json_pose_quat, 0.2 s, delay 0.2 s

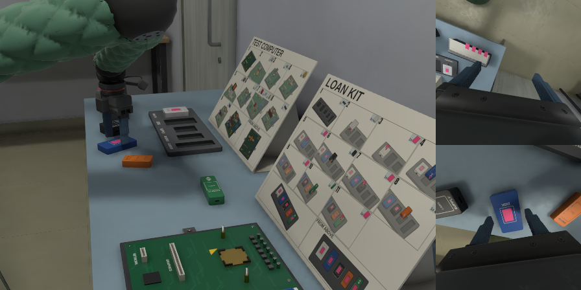R 554 -49 35, 0 -1 -100, 33 -94 1, 68. L 532 519 358, 0 0 -100, 0 100 0, 110. Camera 323 -1234 466, 38 85 -36, 91 -41 0
{"right": {"position": [0.554, -0.049, 0.035], "rotation": [0.003, 0.986, 0.169, -0.001], "gripper": 0.068}, "left": {"position": [0.532, 0.519, 0.358], "rotation": [0.001, 0.000, -1.000, 0.001], "gripper": 0.110}}

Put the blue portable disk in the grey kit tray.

{"right": {"position": [0.554, -0.049, 0.028]}, "left": {"rotation": [0.001, 0.000, -1.000, 0.000]}}
